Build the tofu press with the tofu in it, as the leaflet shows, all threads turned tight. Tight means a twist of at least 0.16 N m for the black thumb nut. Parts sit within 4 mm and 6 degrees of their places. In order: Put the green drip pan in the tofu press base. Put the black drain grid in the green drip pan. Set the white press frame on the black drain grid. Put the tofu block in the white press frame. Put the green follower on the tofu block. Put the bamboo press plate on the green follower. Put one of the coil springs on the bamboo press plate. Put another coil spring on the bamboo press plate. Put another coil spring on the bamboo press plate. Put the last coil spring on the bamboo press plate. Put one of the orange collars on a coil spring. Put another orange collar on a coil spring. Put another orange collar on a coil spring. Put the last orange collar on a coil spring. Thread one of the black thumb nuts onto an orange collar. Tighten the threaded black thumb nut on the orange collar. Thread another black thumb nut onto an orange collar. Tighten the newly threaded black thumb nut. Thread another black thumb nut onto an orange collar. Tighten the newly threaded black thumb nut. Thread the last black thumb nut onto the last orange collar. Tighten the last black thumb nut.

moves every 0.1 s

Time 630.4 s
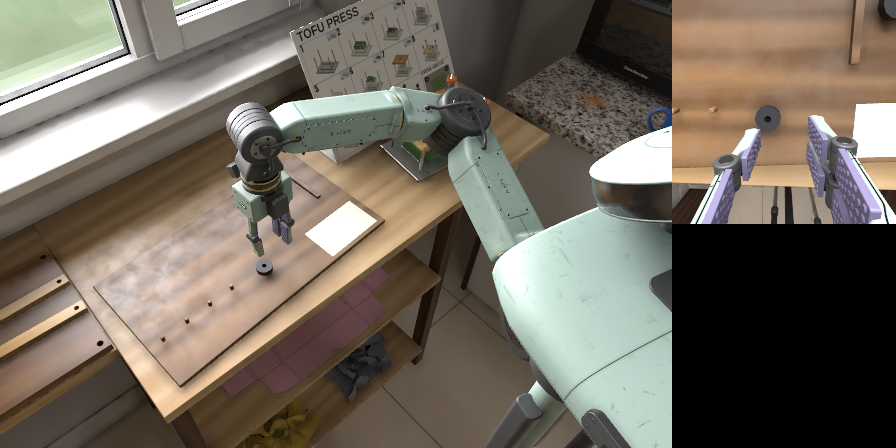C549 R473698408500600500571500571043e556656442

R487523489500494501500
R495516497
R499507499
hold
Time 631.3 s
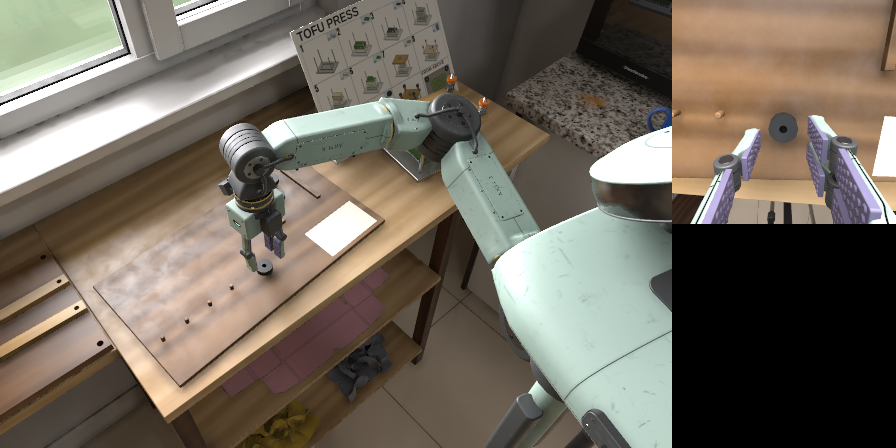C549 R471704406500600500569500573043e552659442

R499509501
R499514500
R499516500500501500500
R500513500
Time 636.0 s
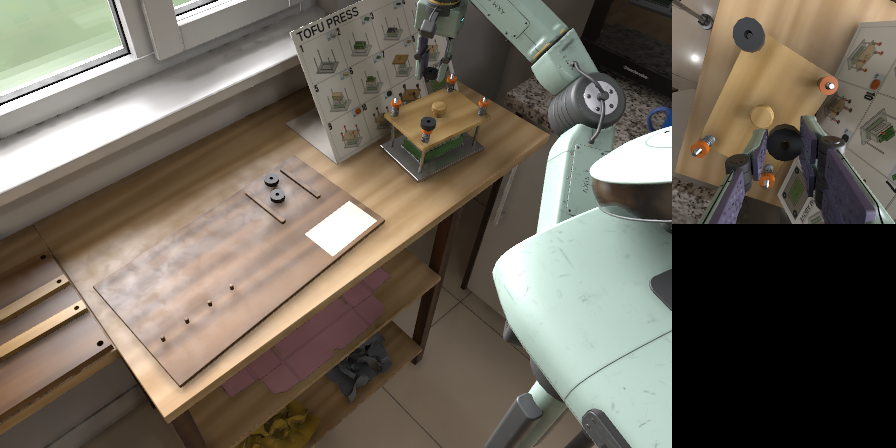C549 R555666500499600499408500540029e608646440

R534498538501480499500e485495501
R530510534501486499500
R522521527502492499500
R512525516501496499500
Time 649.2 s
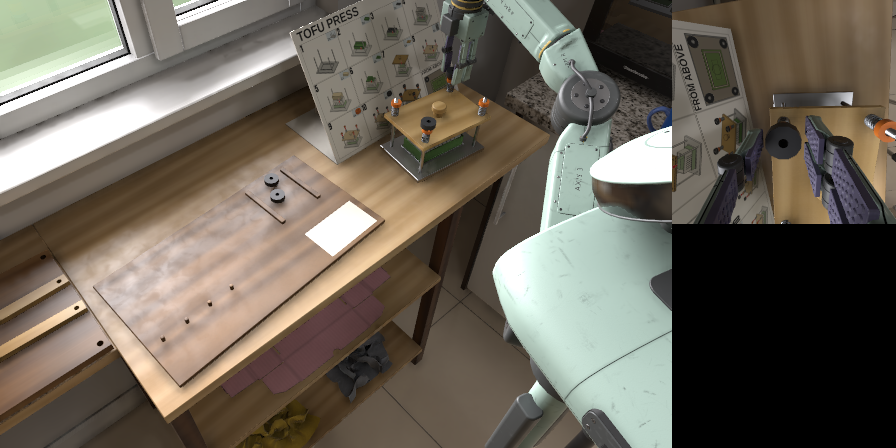C549 R569679517500600500562500421038e608646440

R500500500500449500500
R500500500501448500500
R499500500500448500500
R500500500500448500500
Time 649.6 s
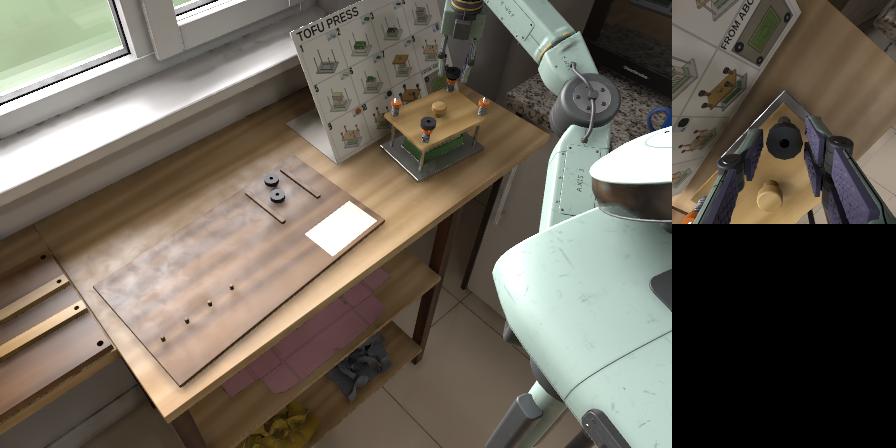C549 R569679517500600500599500488038e608648441

R500500500500448500500
R501500500500448500500
R500500500500449500500
R500500500500448500500
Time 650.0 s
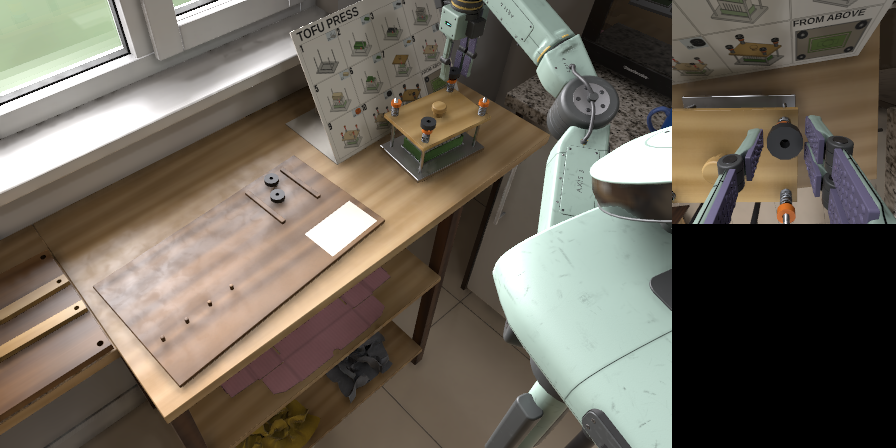C549 R569679517500600500578500562038e609650442

R500500500500449500500
R500500500500449500500
R500500500500448500500
R500500500500449500500
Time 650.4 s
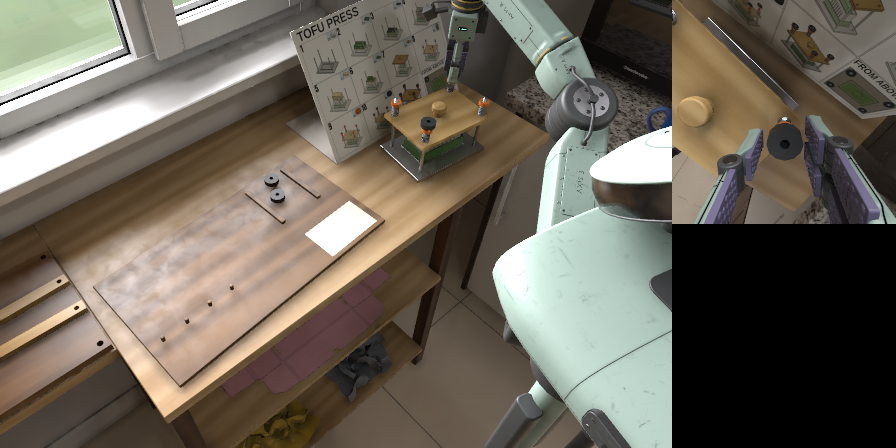C549 R569679517500600500511500599038e609651443

R500500500500449500500
R500501500500448500500
R500500500500449500500
R500500500500448500500
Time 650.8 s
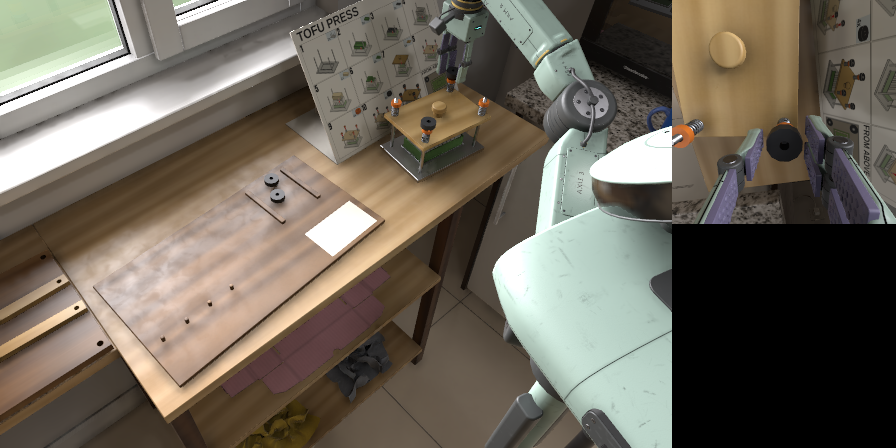C549 R569679517500600500438500578038e609652443

R500500500500450500500
R500500500500457500500
R500500500500467500500
R500500500500482500500
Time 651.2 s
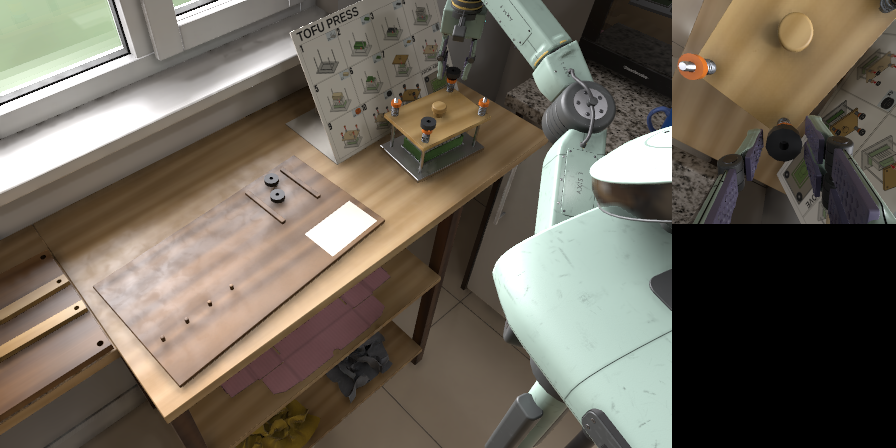C549 R569679517500600500403500525038e609653444

R500500500500494500500
hold
R500500500500500500485
hold
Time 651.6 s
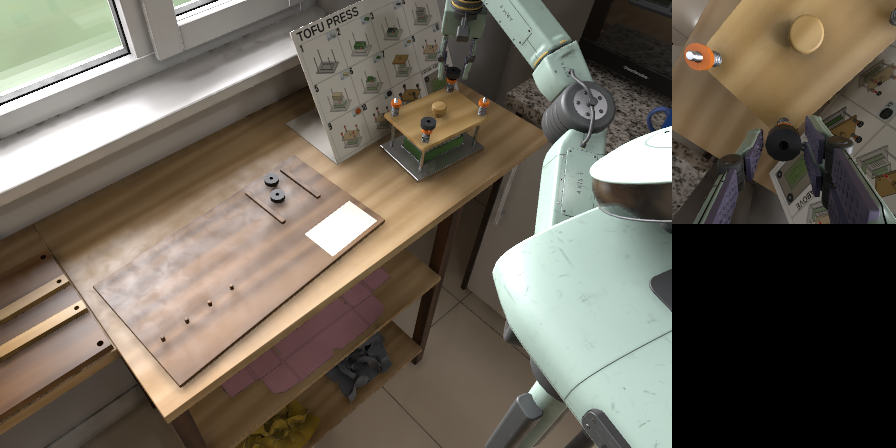C549 R569679517500600500402500519036e608653444

hold
hold
hold
R499500500500500500492
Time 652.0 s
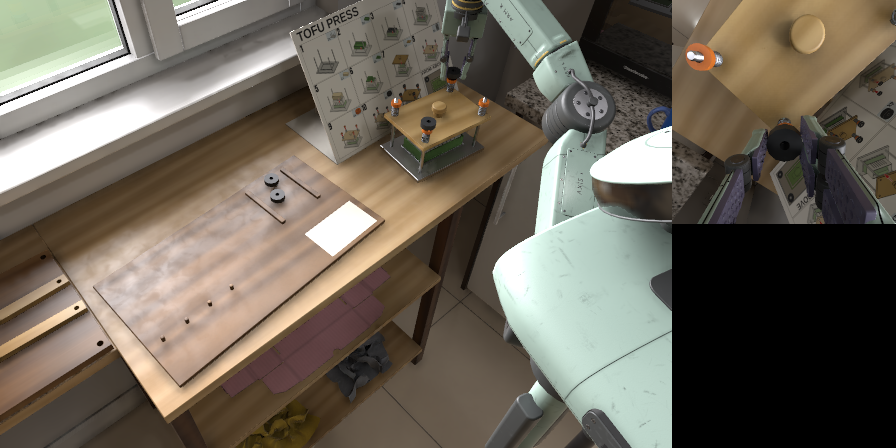C549 R569679517500600500402500519029e609653444

hold
hold
R499500500500514500500
R499500500500528500500
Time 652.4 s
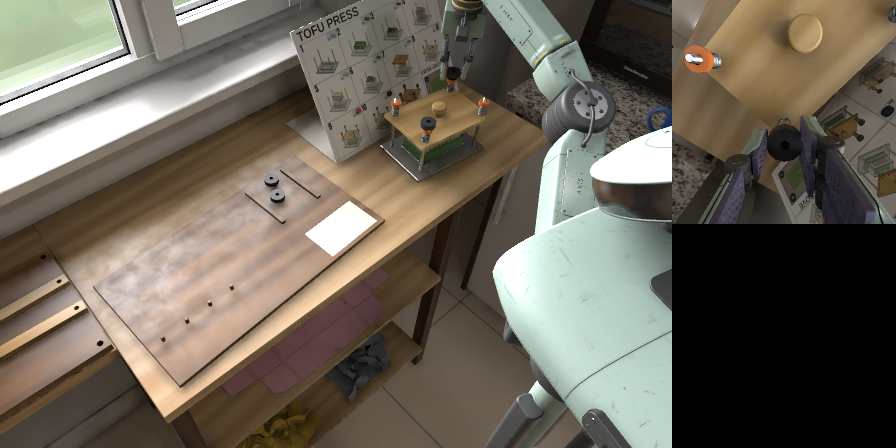C549 R569679517500600500404500527029e609653444

R499500500500540500500
R499500500500548500500
R499500500500551500500
R500500500500552500500
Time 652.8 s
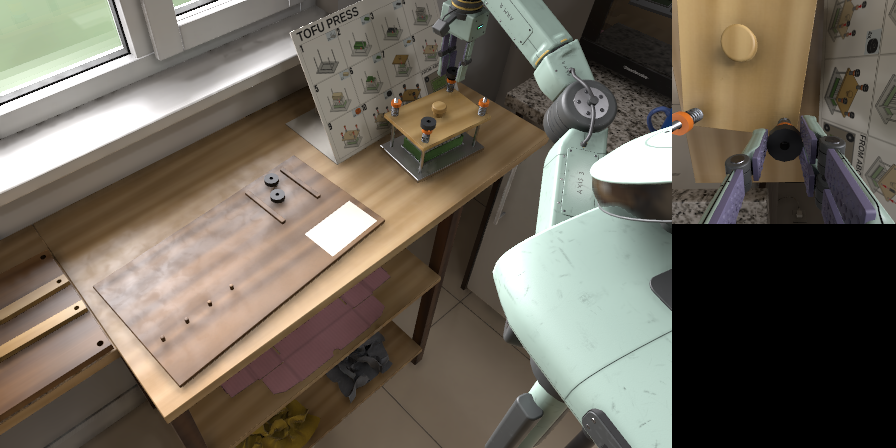C549 R569679517500600500443500582029e609652443

R500500500500551500500
R500500500500552500500
R500500500500552500500
R500500500500551500500
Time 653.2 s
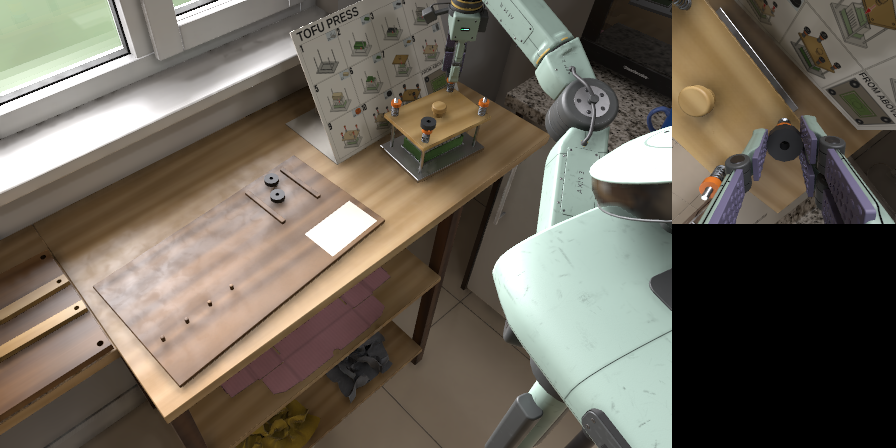C549 R569679517500600500507500600029e609651443

R500500500500552500500
R501500499499551500500
R501500499499551500500
R500500499500552500500
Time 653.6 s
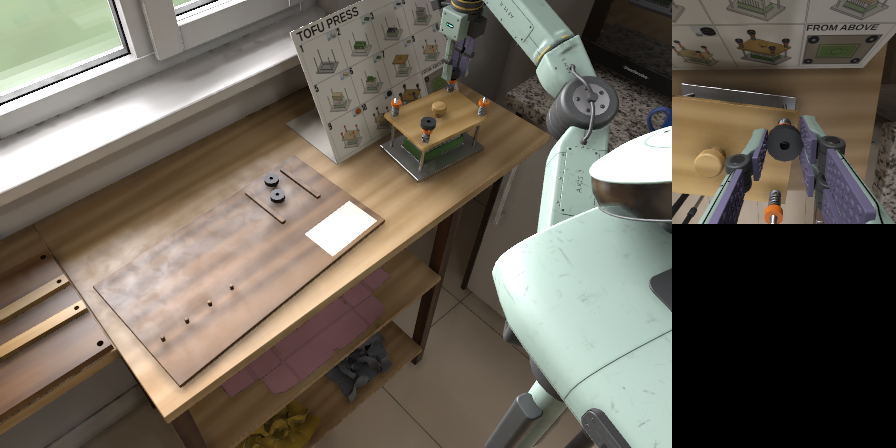C549 R569679517499600500582500558029e609650442

R500500499500552499500
R500500499499552500500
R500500498499551500504
R500500498499552500500
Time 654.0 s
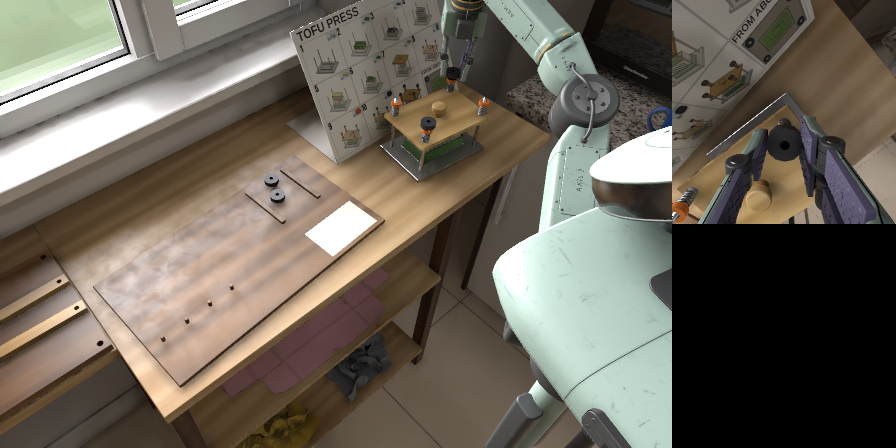C549 R569679517500600501599500483029e608648441

R500500498499552500500
R500500498499551500500
R500500498500551500500
R499500498500551500500
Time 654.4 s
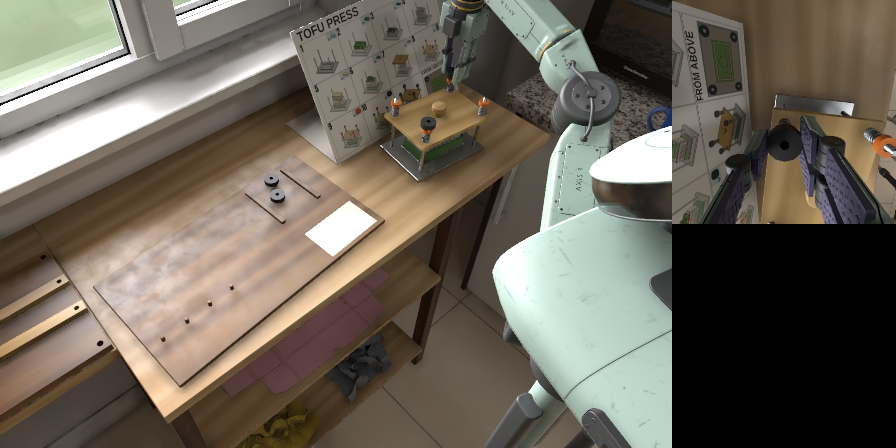C549 R569679517500600501557501418029e608646440

R499500498499552500500
R499500498499551501500
R499500498500542501500
R499500498500532500510
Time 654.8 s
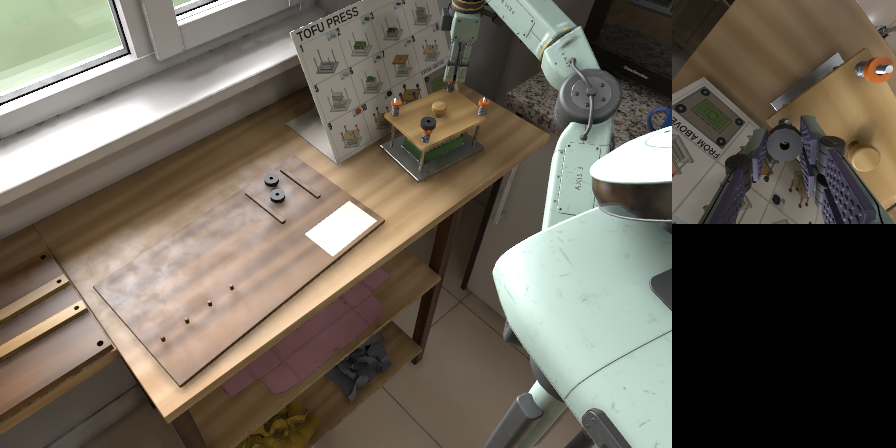C549 R569679517500600501494500400029e608644439

R499500499499518500509
hold
R500500500500501500500
R500501500500498500500
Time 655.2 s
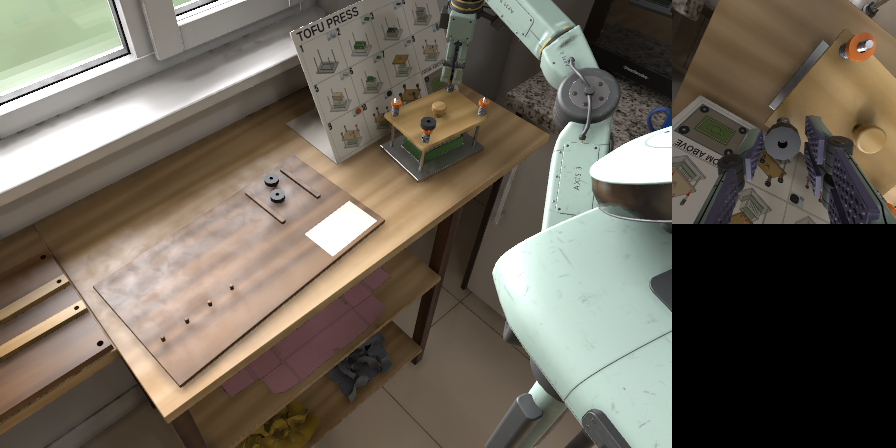C549 R569679517500600500472500404038e607644439

R500500500500487500500
R500500500500473500500
R500500500500461500500
R500500500500452500500
